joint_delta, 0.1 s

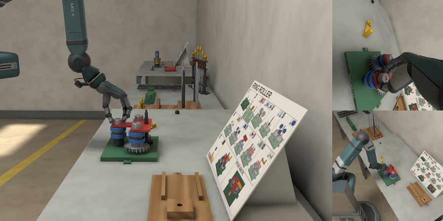R joints 55 44 133 -38 -30, 314 -365 116, -17 -28 -95, 85 -52 1, 31, tips 15 21 124, 24 69 126, 6 64 126. Torso joints 769. Base. Camera -662 -1118 437, 84 48 -23, 50 -87 1

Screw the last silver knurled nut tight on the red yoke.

R502502499502498496t500501500i500491499m500502500 B500500500
